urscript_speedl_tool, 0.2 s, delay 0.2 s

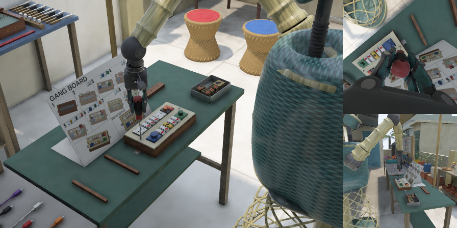R -138 892 1289, 1 100 -1, -100 1 -5, 30. Base. Camera 1905, -1 59 81, 100 2 0

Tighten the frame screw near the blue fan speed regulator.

speedl(in_tool([-0.002, -0.003, 0.000, 0.01, 0.00, 2.10]), a=5)
rq_move(255)
set_base([0.000, 0.000, 0.00])
